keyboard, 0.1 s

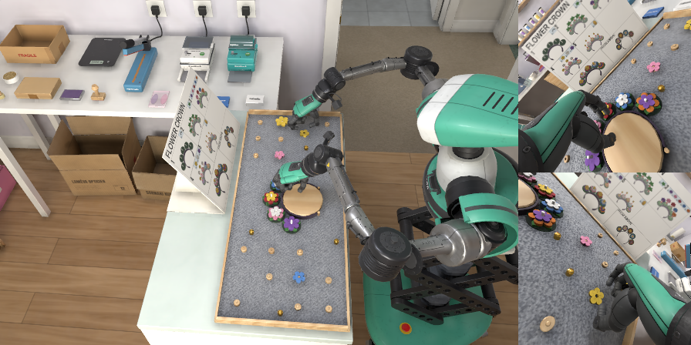R 110 1162 1193, 0 100 -1, -98 0 -18, 23, tips 16 21 106, 17 74 108, 6 44 74, -10 40 66, -22 39 59. L 52 1111 882, 0 100 0, 95 0 -32, 36, tips 15 -21 124, 24 -72 126, 6 -73 125, -10 -41 66, -21 -39 60. Base. Camera 1190, -3 76 65, 100 5 0

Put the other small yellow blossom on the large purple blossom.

L> a2 s23 q1
